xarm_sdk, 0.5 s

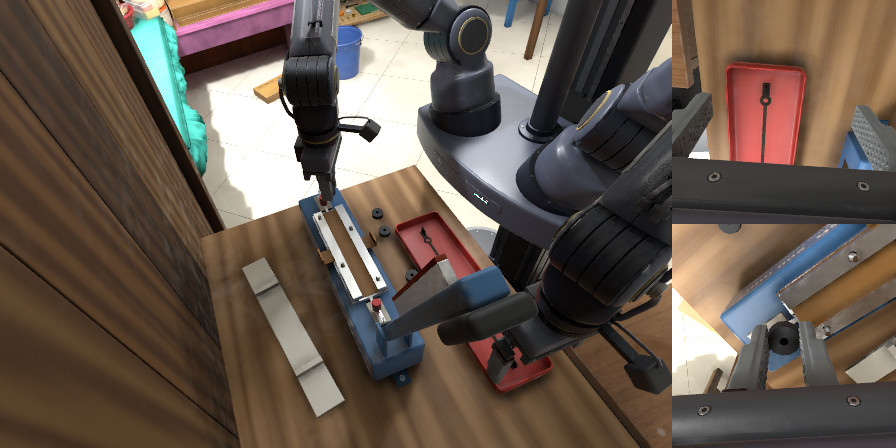R 463 -53 131, 0 0 -100, 62 79 0, 23. L 378 372 133, 0 0 -100, 99 -13 0, 110. Base. Camera 658 457 666, -24 -60 -76, -88 47 -10
right.set_servo_cartesian([462.9, -52.7, 130.6, -179.9, -0.1, 141.8])
right.set_gripper_position(178)
left.set_servo_cartesian([378.2, 371.6, 132.8, -179.9, 0.0, 82.5])
left.set_gripper_position(850)
base.move(0.0, 0.0, 0.0)

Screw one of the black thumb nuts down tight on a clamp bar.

right.set_servo_cartesian([498.9, -30.8, 115.0, -179.8, -0.3, 176.9])
right.set_gripper_position(91)
left.set_servo_cartesian([378.3, 371.6, 132.7, -179.9, 0.1, 82.5])
base.move(-0.2, -0.1, 0.0)
